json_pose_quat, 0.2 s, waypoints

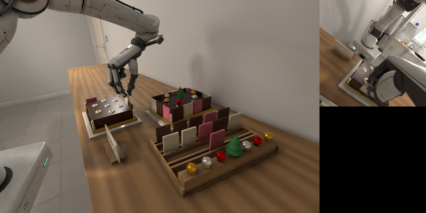R 496 247 915, -7 -3 -100, -97 -22 7, 2, tips 22 53 176, 33 77 178, 9 76 178, -14 61 79, -32 59 72. Camera 438 -406 1121, 27 87 -41, 94 -33 -6
{"arm": {"position": [0.496, 0.247, 0.915], "rotation": [0.032, 0.782, -0.622, -0.018], "gripper": 0.002, "thumb": [0.022, 0.053, 0.176], "index": [0.033, 0.077, 0.178], "middle": [0.009, 0.076, 0.178], "ring": [-0.014, 0.061, 0.079], "little": [-0.032, 0.059, 0.072]}}

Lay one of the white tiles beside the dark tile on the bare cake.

{"arm": {"position": [0.495, 0.246, 0.896], "rotation": [0.029, 0.782, -0.623, -0.017], "gripper": 0.000, "thumb": [0.022, 0.062, 0.173], "index": [0.033, 0.073, 0.177], "middle": [0.008, 0.072, 0.176], "ring": [-0.015, 0.061, 0.080], "little": [-0.031, 0.059, 0.072]}}
